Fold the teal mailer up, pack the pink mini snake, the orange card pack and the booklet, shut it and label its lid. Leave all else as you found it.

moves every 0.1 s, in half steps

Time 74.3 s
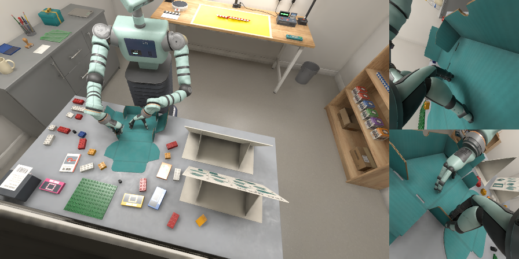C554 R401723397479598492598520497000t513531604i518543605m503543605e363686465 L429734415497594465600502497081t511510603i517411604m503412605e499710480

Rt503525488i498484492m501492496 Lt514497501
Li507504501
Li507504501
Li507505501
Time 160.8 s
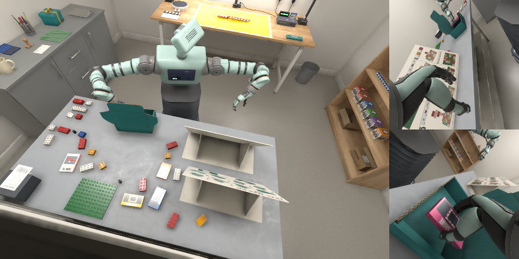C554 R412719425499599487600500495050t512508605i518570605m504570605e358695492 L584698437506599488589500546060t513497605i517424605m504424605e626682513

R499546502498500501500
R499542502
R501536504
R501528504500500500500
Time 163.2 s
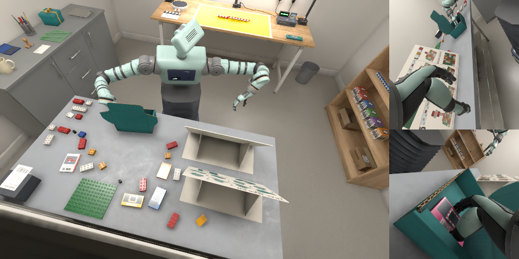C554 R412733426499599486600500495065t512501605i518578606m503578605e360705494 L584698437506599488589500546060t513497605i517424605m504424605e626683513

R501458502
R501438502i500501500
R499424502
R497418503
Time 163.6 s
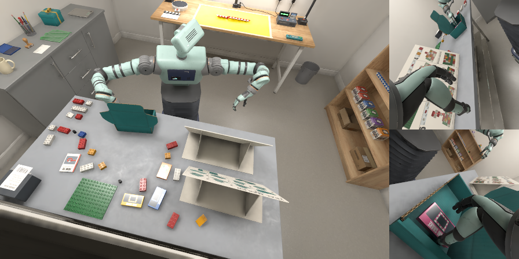C554 R412721425499599486600500495068t513499605i518579606m503579605e358696492 L584698437506599488589500546060t513497605i517424605m504424605e626683513

R491416504500504500500
R467422509496512501500
R443430513494520502500
R428438517492526502500
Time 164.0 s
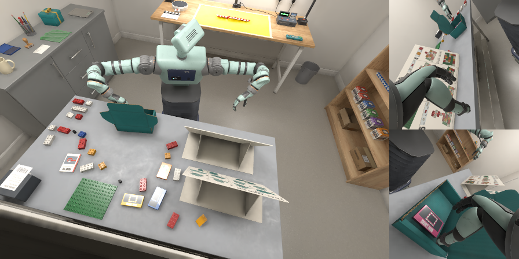C554 R405704427497599484599501486068t513499605i518579606m503579605e357688496 L584698437506599488589500546060t513497605i517424605m504424605e626683513

R420444517493530504500
R418446517493532504500
R416448518491532506500
R413460515491532506500
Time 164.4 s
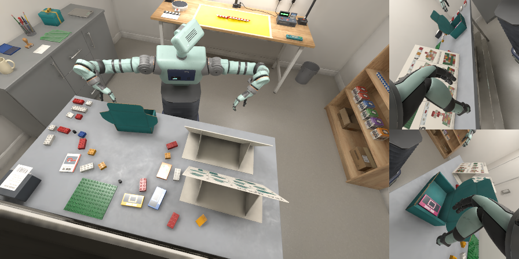C554 R387692430490597479593501464068t513499605i518579606m503579605e356689503 L584698437506599488589500546060t513497605i517424605m504424605e626683513

R408474512493534504500
R405496508491534504500
R404520504491534506500e504544514
R407536502493534506500
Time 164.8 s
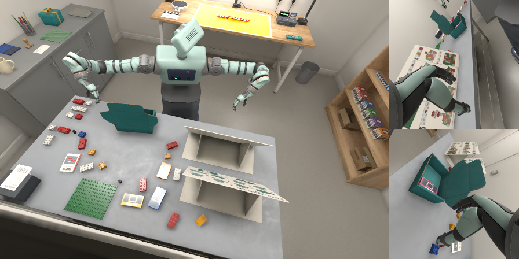C554 R367691431482595476581501442068t513499605i518579606m503579605e356695508 L584698437506599488589500546060t513497605i517424605m504424605e626683513

R417538499493530504500
R449524501495518503500
R482508503
hold
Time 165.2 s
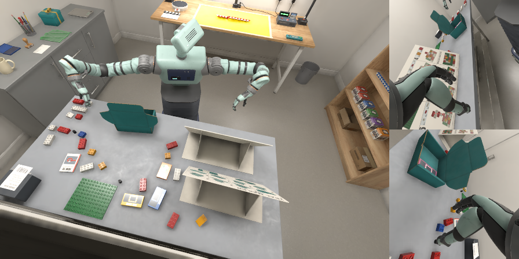C554 R355696431477594475572499431068t513499605i518579606m503579605e357702509 L583698437506599488589500546060t513497605i517424605m504424605e626682513

R501498502501502502500
hold
hold
R501498502 B500501500
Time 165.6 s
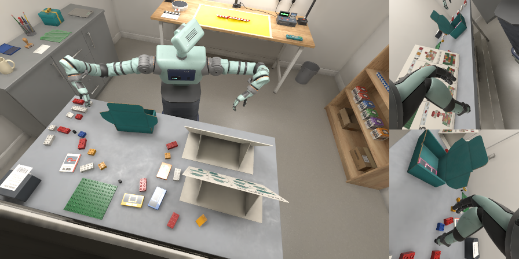C554 R355696431476594476572500430068t513499605i518579606m503579605e357702509 L583698437506599488589500546060t513497605i517424605m504424605e626682513

B501506499
B502516498
B503528497
B503539495
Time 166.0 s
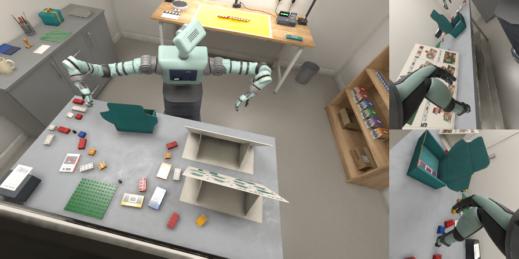C554 R360697431477594476571500430068t513499605i518579606m503579605e363701510 L589698436507599488589499546060t513497605i517424605m504424605e633683512

B504548494
B506554493
B506559493
B506563492
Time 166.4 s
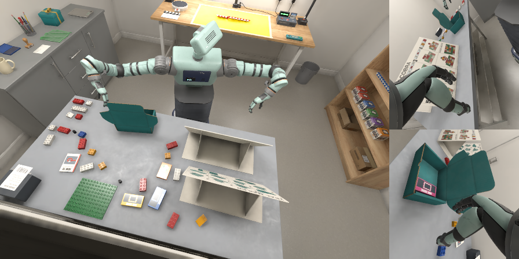C554 R382696433476594476570500428068t513499605i518579606m503579605e386701511 L611698433506599488590500544060t513497605i517424605m504424605e656682508

B507564492
B507562492
B506558493
B505553493
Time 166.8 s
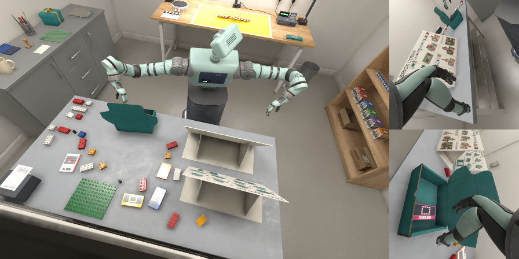C554 R408696434475594477568500427068t513499605i518579606m503579605e413702513 L637699429505599488591500541060t513497605i517424605m504424605e683682503

B504545494
B503536496
B503525497
B502514498
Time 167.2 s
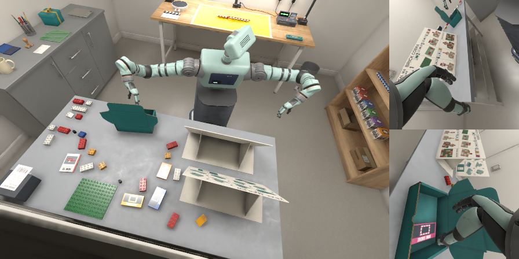C554 R424696435474594477567500426068t513499605i518579606m503579605e430702513 L652699426505599487592500540060t513497605i517424605m504424605e699682500

B501506499
B500510500
B501521499
B502534499
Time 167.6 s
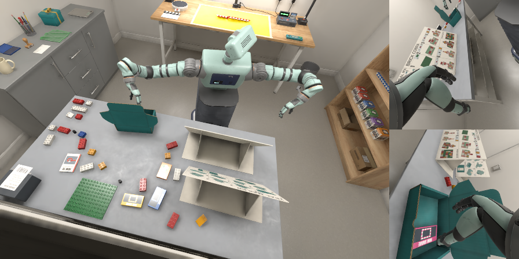C554 R426698435476594477567499426068t513499605i518579606m503579605e435702513 L655697426506599487592499540060t513497605i517424605m504424605e704682499

B503545499
B503553498
B503558498
B503562498
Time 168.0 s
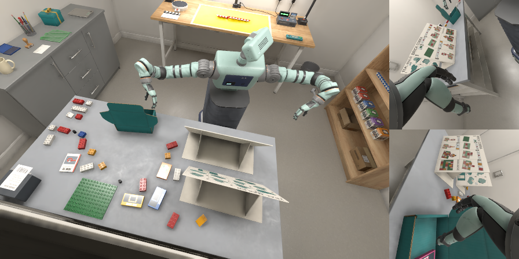C554 R451696434474594478566500425068t513499605i518579606m503579605e458701512 L679698423505599488592500539060t513497605i517424605m504424605e727683497

B504562498
B504561498
B503556498
B503549498
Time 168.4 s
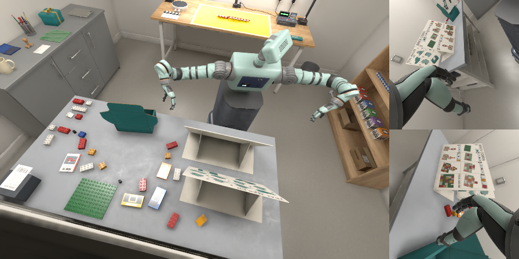C554 R477696433474594478566500425068t513499605i518579606m503579605e485702511 L706699421505599487592500539060t513497605i517424605m504424605e753682494

B502541499
B502531499
B501518499
B502506500
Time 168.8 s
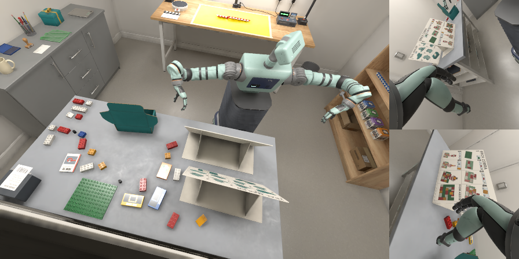C554 R491696433474594478566501425068t513499605i518579606m503579605e499702511 L720699420505599487592500538060t513497605i517424605m504424605e767682492

B509498500
B522494500
B535491501
B546489501
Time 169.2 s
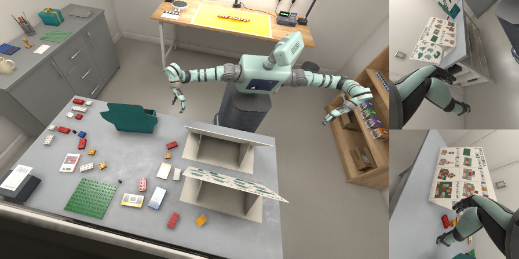C554 R488696425474594477566500425068t513499605i518579606m503579605e496702501 L716698412505599487592500539060t513497605i517424605m504424605e765682484

B553487500
B556486500
B554487501
B548488501
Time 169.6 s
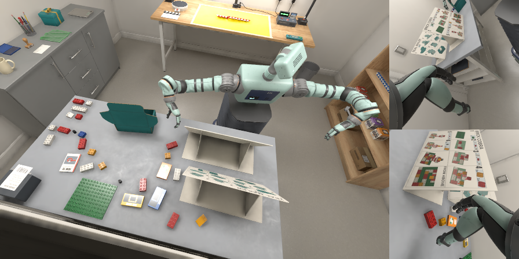C554 R482697399474594478566500425068t513499605i518579606m503579605e490702477 L710698386505599488592500539060t513497605i517424605m504424605e759682460

B539490501
B527494500
B512498500
hold
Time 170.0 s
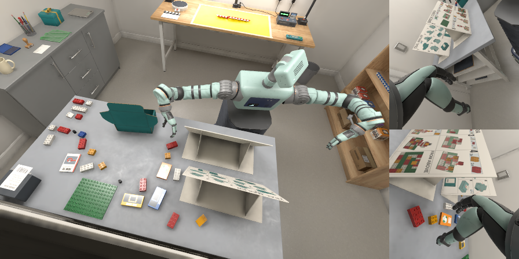C554 R479697386475594478566500425068t513499605i518579606m503579605e487702465 L707699374506599488592500539060t513497605i517424605m504424605e756683448

hold
hold
hold
hold
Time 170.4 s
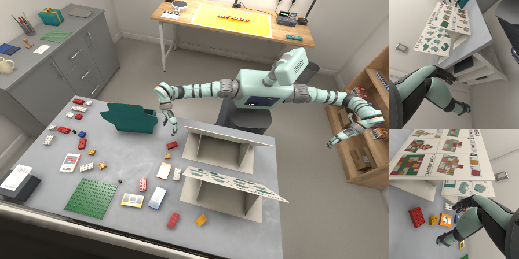C554 R479696388474594478566500425068t513499605i518579606m503579605e487702465 L708698376505599487592500539060t513497605i517424605m504424605e756682448

hold
hold
hold
hold
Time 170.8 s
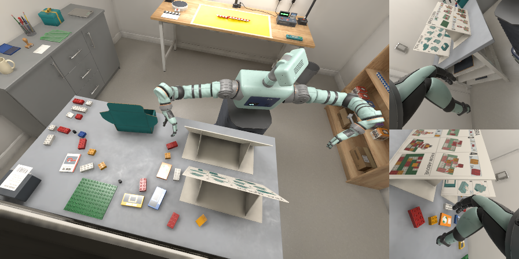C554 R479696387474594478566500425068t513499605i518579606m503579605e487702465 L708698375505599487592500539060t513497605i517424605m504424605e756682448

R497510466500486500500
R492522432500472500500
R489526420500468500500
R491524420498468501500e504486422
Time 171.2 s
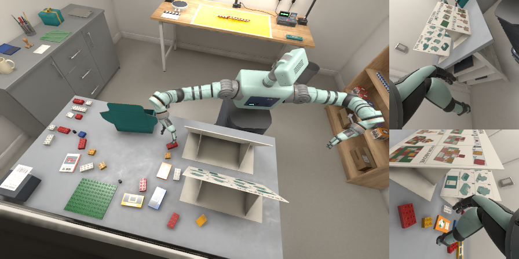C554 R478701375479594475578500437068t513499605i518579606m503579605e487699455 L708698375505599487592500539060t513497605i517424605m504424605e756682448

R492524422498468501500e509484415
R492524422498468501500e515482407
R490524422496468501500e525486396
R490524422496468501500
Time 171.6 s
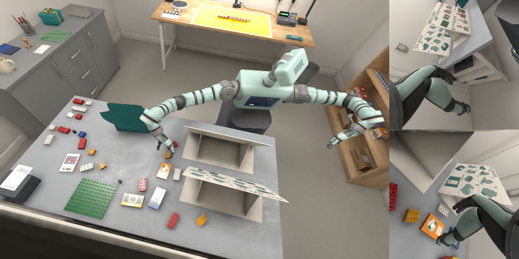C554 R476707357487594470591499458068t513499605i518579606m503579605e490695435 L708698375505599487592500539060t513497605i517424605m504424605e756682448

R493526434499474502500
R498528451499480502500
R502528475
R502524493499496502500
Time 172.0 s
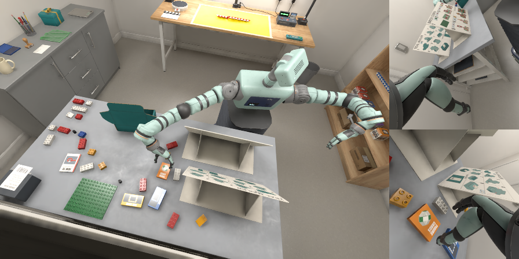C554 R475714345491594467596499472068t513499605i518579606m503579605e497692419 L708698375505599487592500539060t513497605i517424605m504424605e756683448

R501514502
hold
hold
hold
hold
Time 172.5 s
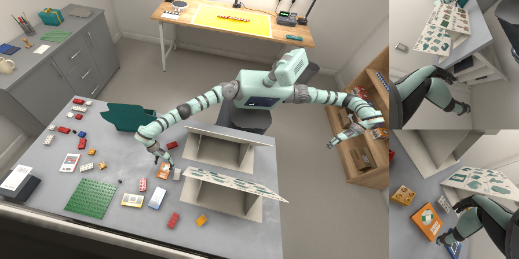C554 R475716345491594467596500473068t513499605i518579606m503579605e497693419 L708698375505599487592500539060t513497605i517424605m504424605e756683448

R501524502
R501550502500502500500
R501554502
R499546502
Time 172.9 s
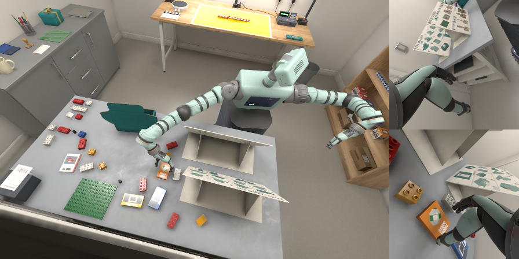C554 R475725345490594467596500472068t513499605i518579606m503579605e498698420 L708698375505599487592500539060t513497605i517424605m504424605e756683448

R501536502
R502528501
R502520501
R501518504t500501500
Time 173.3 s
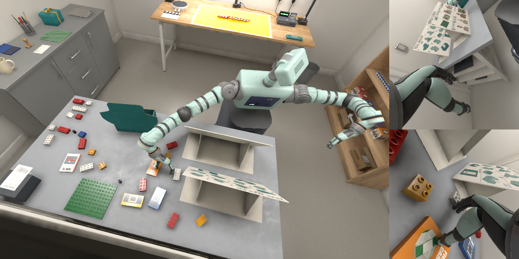C554 R475731345490594467596501472069t512497604i518579606m503579605e498701420 L708698375505599487592500539060t513497605i517424605m504424605e756682448

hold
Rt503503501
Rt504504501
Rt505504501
